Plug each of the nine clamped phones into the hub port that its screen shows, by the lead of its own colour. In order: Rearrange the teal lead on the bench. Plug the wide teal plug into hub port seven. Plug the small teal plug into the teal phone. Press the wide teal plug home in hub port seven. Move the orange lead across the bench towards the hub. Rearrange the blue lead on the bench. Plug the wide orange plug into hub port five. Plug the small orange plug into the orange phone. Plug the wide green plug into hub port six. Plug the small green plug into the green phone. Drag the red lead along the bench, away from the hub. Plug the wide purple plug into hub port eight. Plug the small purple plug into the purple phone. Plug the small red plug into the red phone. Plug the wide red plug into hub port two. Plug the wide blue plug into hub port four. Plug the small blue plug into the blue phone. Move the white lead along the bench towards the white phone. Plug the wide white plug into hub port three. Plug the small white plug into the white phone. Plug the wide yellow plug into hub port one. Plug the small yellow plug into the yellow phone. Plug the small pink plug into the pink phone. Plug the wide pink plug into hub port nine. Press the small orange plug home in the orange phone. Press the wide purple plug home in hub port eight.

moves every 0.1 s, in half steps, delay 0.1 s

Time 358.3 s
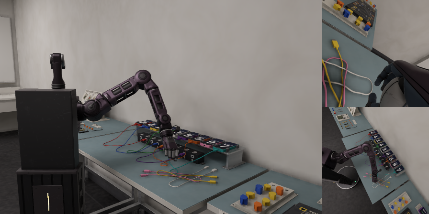C510 R517614552500600500535500406008t515525590i515555592m505537562r491534555l482533550e477520604

B458495499
B469497499
B483498500
hold
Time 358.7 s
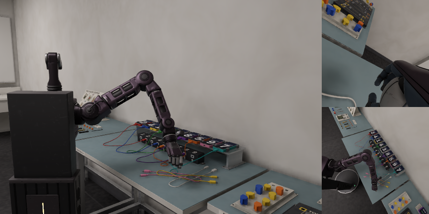C510 R520614534500600500535500406008t515525590i515555592m505537562r491534555l482533550e480520590

hold
hold
R498500498
hold
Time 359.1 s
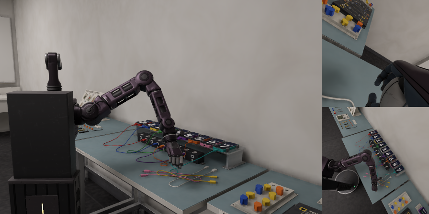C510 R520614536500600500535500406008t515525590i515555592m505537562r491534555l482533550e480520590

hold
hold
hold
R498518502
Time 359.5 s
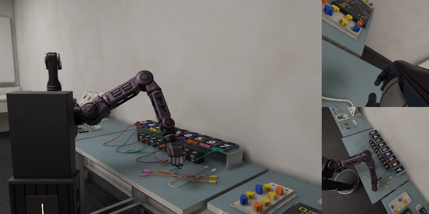C510 R520614535500600500535500406008t515525590i515555592m505537562r491534555l482533550e480520590

R498540502
R498550502
R498550502
R496544501
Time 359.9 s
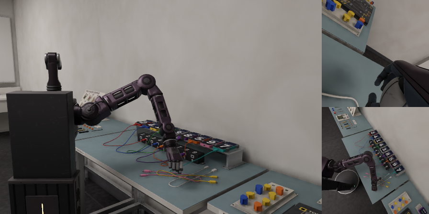C510 R520622535500600500535500406008t515525590i515555592m505537562r491534555l482533550e484529591

R496534501
R498518502
hold
hold
